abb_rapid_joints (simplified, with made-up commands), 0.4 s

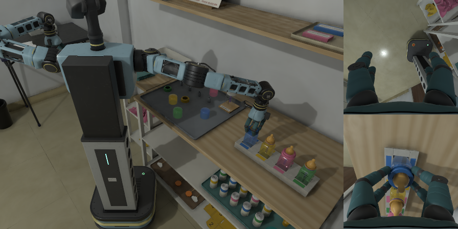R joints 80 138 -107 55 110 -76 -43, -127 -736 127, 0 0 -100, 72 -69 0, 39, tips 19 -27 130, 19 28 131, -19 28 131, -19 -27 131. L joints 21 106 -2 129 -66 95 -54, 328 341 290, 0 0 -100, 0 -100 0, 112, tips 19 66 131, 19 -66 131, -19 -66 131, -19 66 131. Torso joints 723. Base. Camera -974 -339 893, 78 0 -62, 0 -100 0
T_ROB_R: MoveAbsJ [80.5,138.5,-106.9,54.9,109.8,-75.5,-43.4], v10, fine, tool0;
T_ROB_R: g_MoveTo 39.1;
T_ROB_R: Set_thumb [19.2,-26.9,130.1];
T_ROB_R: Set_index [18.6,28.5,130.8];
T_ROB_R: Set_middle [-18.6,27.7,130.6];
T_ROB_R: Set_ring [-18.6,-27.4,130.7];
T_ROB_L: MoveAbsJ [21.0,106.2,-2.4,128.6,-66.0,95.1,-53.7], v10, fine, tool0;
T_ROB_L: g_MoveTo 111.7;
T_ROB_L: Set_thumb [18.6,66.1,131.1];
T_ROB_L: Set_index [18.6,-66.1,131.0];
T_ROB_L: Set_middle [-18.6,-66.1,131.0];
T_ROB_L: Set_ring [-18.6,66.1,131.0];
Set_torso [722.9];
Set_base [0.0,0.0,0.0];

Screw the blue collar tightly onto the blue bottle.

T_ROB_R: MoveAbsJ [76.5,137.4,-109.9,54.9,115.8,-72.9,8.6], v40, fine, tool0;
T_ROB_R: g_MoveTo 24.6;
T_ROB_R: Set_thumb [18.6,-13.6,126.8];
T_ROB_R: Set_index [18.6,6.0,124.0];
T_ROB_R: Set_middle [-18.6,5.5,123.9];
T_ROB_R: Set_ring [-18.6,-4.8,123.4];
T_ROB_L: MoveAbsJ [20.9,106.2,-2.3,128.6,-66.0,95.1,-53.7], v10, fine, tool0;
Set_base [-0.1,0.0,0.0];
